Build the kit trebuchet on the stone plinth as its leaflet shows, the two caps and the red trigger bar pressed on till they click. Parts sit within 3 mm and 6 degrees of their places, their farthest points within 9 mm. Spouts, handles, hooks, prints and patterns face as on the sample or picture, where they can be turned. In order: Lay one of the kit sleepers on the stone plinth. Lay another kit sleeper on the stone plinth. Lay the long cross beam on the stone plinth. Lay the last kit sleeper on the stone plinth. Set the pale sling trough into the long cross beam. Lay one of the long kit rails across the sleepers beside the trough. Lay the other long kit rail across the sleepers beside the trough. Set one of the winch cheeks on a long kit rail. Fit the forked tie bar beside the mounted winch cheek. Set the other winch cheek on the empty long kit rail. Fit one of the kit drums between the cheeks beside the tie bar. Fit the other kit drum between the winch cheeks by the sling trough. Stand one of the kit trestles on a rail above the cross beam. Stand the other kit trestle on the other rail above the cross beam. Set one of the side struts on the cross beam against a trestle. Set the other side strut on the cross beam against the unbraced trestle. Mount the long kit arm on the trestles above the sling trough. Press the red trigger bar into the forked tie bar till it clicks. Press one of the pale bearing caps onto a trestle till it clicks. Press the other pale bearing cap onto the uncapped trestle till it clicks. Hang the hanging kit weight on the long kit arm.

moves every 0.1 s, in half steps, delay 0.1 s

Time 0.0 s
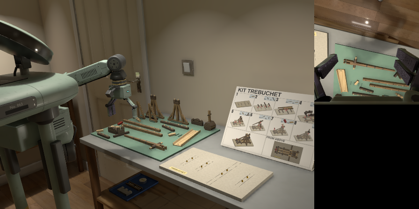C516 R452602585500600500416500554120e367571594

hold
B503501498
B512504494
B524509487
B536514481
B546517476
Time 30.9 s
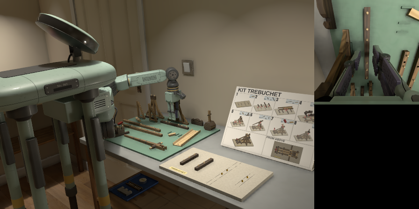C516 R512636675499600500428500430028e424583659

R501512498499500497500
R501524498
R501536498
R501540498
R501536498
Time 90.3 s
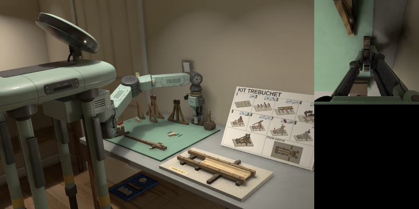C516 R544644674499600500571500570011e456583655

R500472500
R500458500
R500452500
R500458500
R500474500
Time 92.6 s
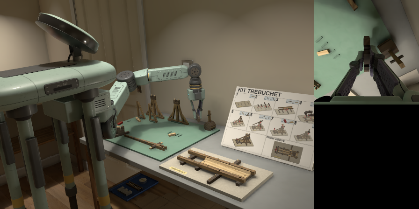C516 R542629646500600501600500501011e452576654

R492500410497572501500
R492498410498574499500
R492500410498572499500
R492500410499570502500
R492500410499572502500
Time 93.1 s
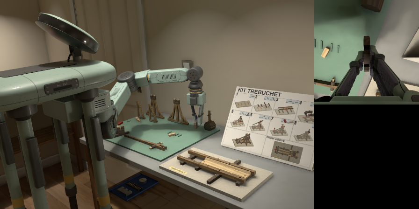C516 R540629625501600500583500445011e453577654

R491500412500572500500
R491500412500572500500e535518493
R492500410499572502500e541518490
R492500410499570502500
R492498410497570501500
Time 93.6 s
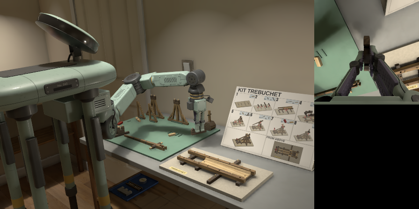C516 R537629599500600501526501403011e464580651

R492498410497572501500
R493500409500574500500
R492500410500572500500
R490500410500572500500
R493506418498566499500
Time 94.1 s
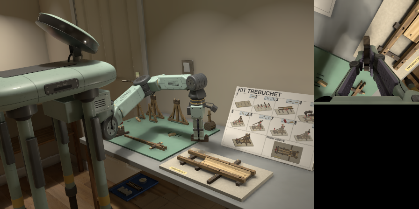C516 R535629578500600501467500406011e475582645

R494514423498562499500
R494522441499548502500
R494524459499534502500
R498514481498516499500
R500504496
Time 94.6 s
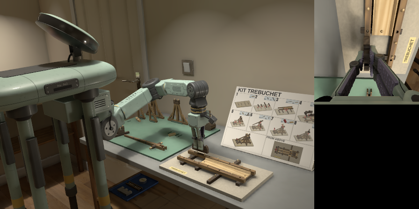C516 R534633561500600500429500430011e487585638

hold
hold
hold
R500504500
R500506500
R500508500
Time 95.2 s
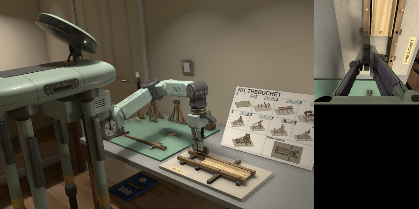C516 R534634562500600500429500430011e487586638

R500510500
R500510500
R500510500
R500514500
R500514500
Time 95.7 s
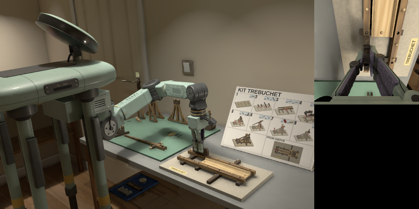C516 R534635561501600499429500430011e487587638

R500508500
R500504500
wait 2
R500502500502502501510
R500500500502502501507
R500496500
R499486502e499500502
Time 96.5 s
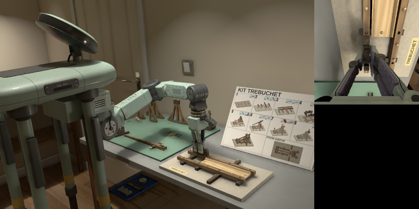C516 R534636561500600500428500430018e487587638

R492466507500496500500e494492504
R482448518500492500503
R457446541500482500500
R432458567500474500500
R418478582500468500500
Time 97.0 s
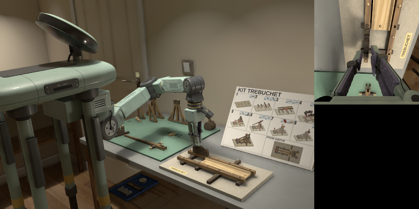C516 R529627566501600500433500426021e482583641

R411494587499464502500
R411502587499464502500e360480554
R411504587501464503500e352478544
R407504590501462503500e352500535
R408504588499464502500e352520526
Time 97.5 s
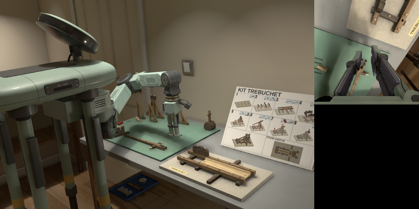C516 R504624590501600500462500407021e441581658

R413504588499464502500e338500505
R411502587501464503500e337498489
R411502587501464503500e334492469
R411504587501464503500e340500457
R410504589502464501500e347506443
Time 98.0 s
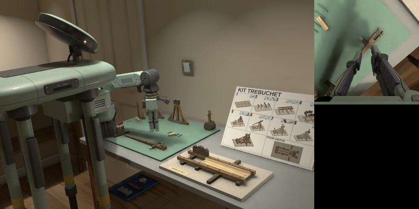C516 R481625613500600499494500400021e398582654

R410502589502464501500e357504429
R412502585499464502500e374498420
R412502585499464502500e390490412
R410504589502464501500e409502418
R414504586502466501500e427498423
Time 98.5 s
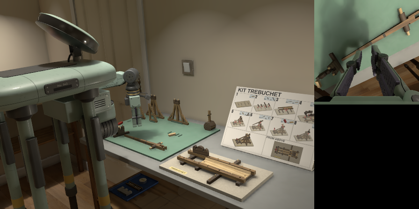C516 R456626636501600499527499404021e365583632

R418504582502468501500e443486426
R424504574501470503500e457492442
R442504556502476501500e475502465
R460504543502484501500
R479502523502492501500
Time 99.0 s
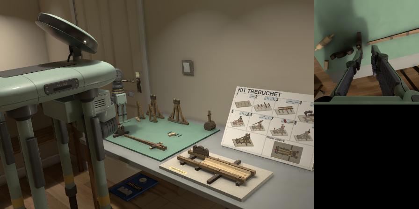C516 R438627654501600499551499414021e355582619

hold
hold
hold
hold
hold
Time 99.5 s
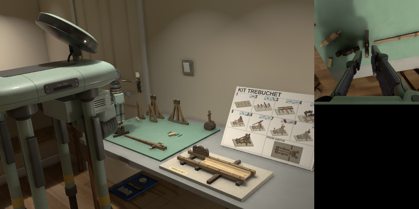C516 R436627655500600500553500415021e355583619

hold
R503500499
hold
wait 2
R498510499
R498524499
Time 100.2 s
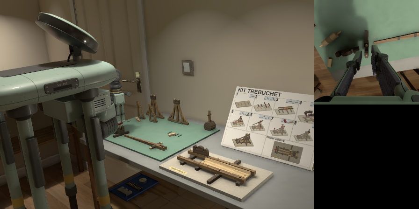C516 R436627655500600500553500415021e355582619

R499538502
R500546500
R500546500
R500542500
R500532500
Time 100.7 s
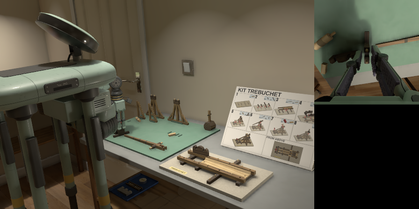C516 R436639655500600500553500415021e354588619

R500522500
R500512500
hold
hold
R500500500500498500479
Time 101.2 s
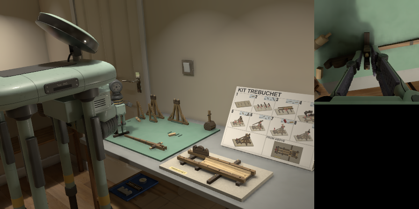C516 R436642655500600500553500415021e353589620

hold
hold
hold
hold
hold
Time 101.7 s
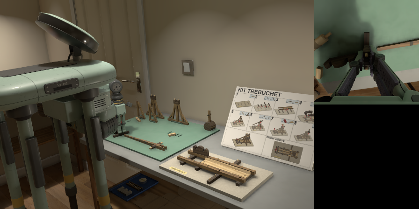C516 R436642655500600500554500416011e353589620

R500498500
R500494500
R500486500
R500472500
R500458500
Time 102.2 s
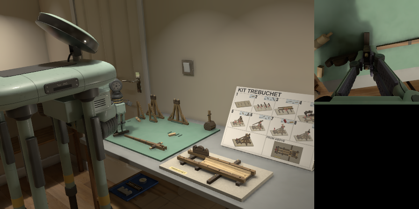C516 R436639655500600500554500416011e354588619

R500452500
R500458500
R500476500
hold
hold
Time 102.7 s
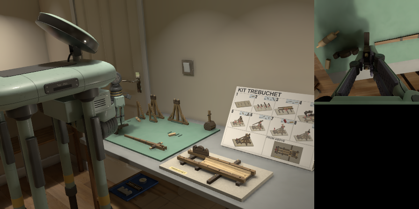C516 R436630655500600500554500416011e355584619

hold
R500500500
R510500494500510500500
R529498483500524500500
R552498468500540500500
R570496455500556500500
R582496445500566500500
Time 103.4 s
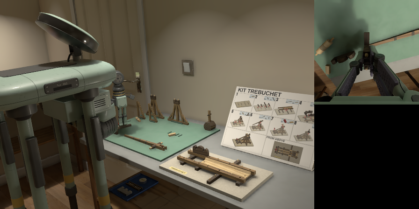C516 R444630651500600500534500406011e360584626

R581496442500568500500
R579498442498568499500
R577498441498566499500
R576496438498566499500
R574496434499568497500
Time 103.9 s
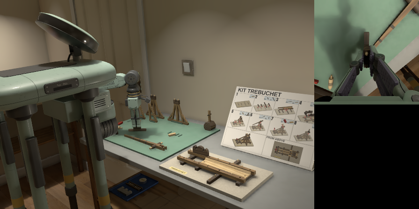C516 R465629635499600500473500404011e379583644

R572496433499568497500
R568496432498568499500
R568496429500568500500
R566498428500568500500
R564496427498568499500
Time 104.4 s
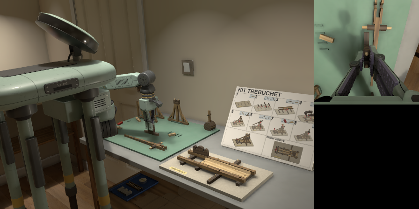C516 R484628617500600501421500438011e407581656

R562496426498566499500
R560496423498566499500
R559498420500568500500
R554498420500566500500
R553496417499568497500
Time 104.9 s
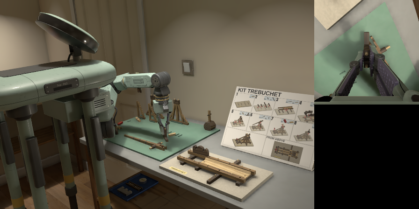C516 R498627599499600500401499489011e432580659

R551496418498566499500
R548496414498566499500
R545502415498562499500
R540508422498558499500
R534516434498548499500
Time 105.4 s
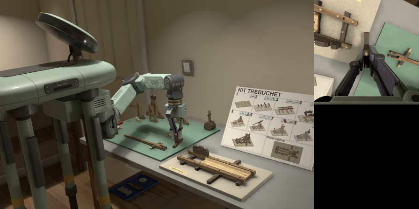C516 R512627576499600500413499549011e464580651

R525522450499538497500
R515520471501522498500
R504510488
hold
hold
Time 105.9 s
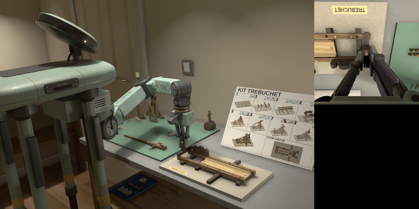C516 R517631565500600501430500572011e477583645

hold
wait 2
R502502501499502502500
R502506501
R500508500
R500508500
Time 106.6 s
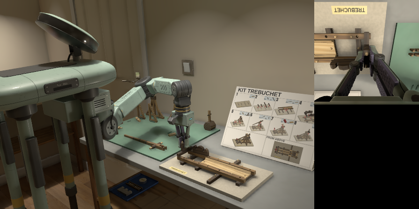C516 R518632565499600500431499572011e477584645

R500510500
R500510500
R500506500
R500502500
R500500500
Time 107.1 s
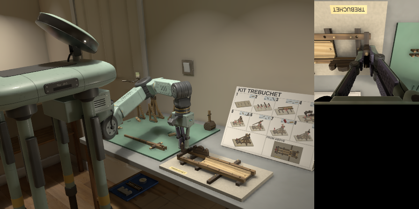C516 R518633565499600500431499572011e477584645

hold
hold
R500500500500500500510
R500500500500500500507
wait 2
R500496500
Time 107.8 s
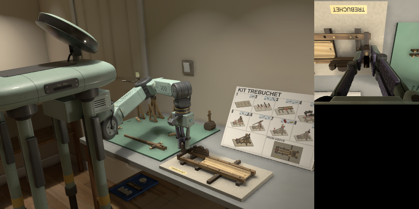C516 R517633565499600500431499572018e477584645

R500492500
R500476500
R500452500
R490434515500494500508
R476428544500484500500
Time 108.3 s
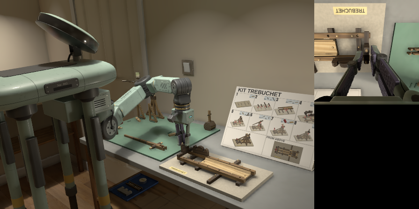C516 R517625566500600500431500572018e476580645

R459444576500472500500
R447478596500466500500
R440502604500462500500e361498553
R436512604500460500500e345490540
R431512604502458501500e348504530
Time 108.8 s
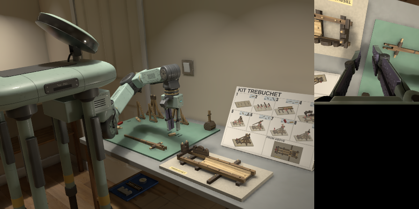C516 R505617587501600500413501550026e445578656

R428512602501458503500e342500514
R428514602501460503500e341500500
R425512599502460501500e349510488
R424512592500460500500e354504470
R422512592499458502500e357504459
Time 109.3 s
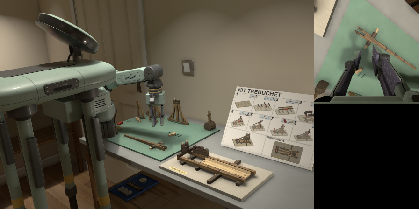C516 R488620611500600500402501519026e412580657

R416512590501460503500e365494443
R415512587502460501500e376498435
R414512586502460501500e391510436
R409512586502460501500e401508430
R408512583502460501500e410494421
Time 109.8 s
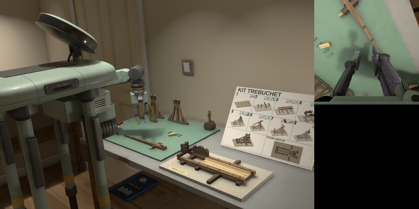C516 R463623637500600499402500478026e372582638

R406512580502458501500e425498423
R405512577502458501500e437514434
R403512576502460501500e447522441
R406514569501462503500e457498440
R410516562501464503500e466480440
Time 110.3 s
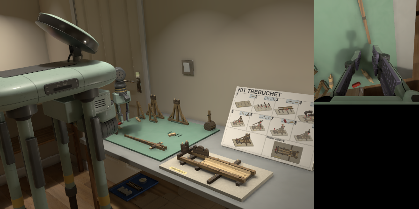C516 R438627657501600500417500444026e355583620

R428520549502472501500e476488454
R448524536502480501500
R469522520502488501500
R488510510
hold
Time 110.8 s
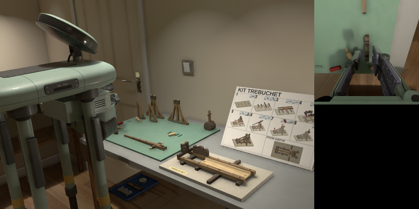C516 R423632666500600500430500429026e351583613

hold
hold
R501512498
R501526498
R500544500497498501500
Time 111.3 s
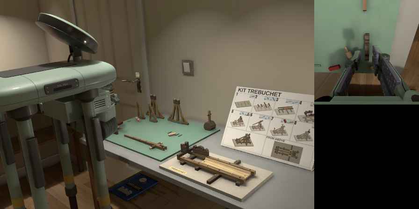C516 R423634666500600500430500429026e351584613

R500554500
R500546500500500500500
R500530500
hold
R500504500
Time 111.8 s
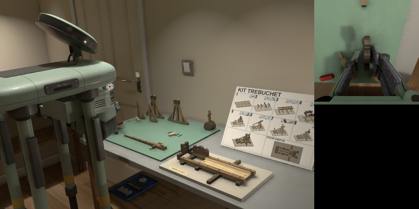C516 R423644667500600500430499428026e350589614

R500500500
R500500500500500500474
hold
hold
hold
hold
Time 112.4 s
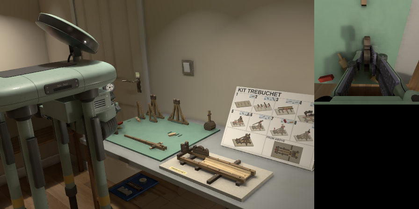C516 R423644667500600500430500428012e350589614

hold
hold
hold
R500496500
R500490500
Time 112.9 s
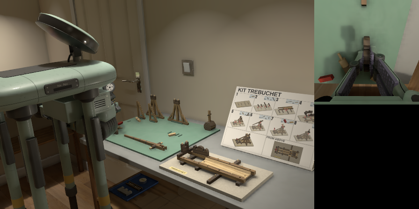C516 R423644667500600500430500428011e350589614

R500480500
R500464500
R500456500
R500454500
R500466500
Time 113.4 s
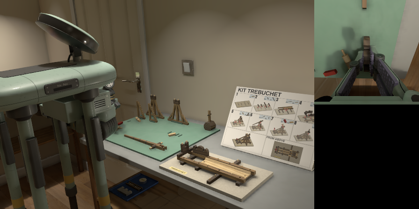C516 R423636667500600500430500428011e351585613

R500484500
hold
hold
hold
R522488482
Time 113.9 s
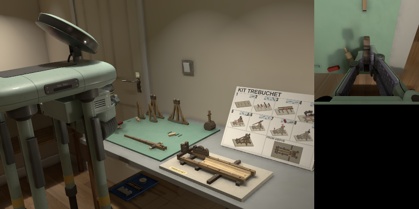C516 R423633667500600500430500428011e351584613

R551474461
R580470440
R597474424e537454532
R601478417498502499500e544450536
R601480412e551472553
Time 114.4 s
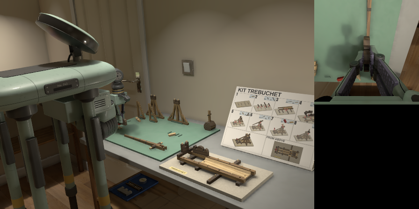C516 R444626651499600500430500429011e360573620

R601482408e560486567
R600484405e575492577
R596482403e590498584
R594482400e607496581
R591482400498502499500e621492575
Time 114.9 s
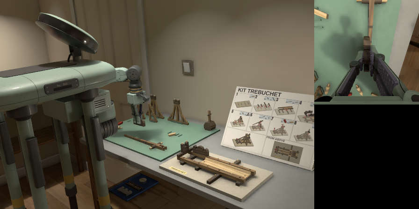C516 R469621626499600500430500429011e381570640

R591482396e638494573
R588482394e651496561
R585482391e670506550
R583482390e679508533
R579484390e673498508
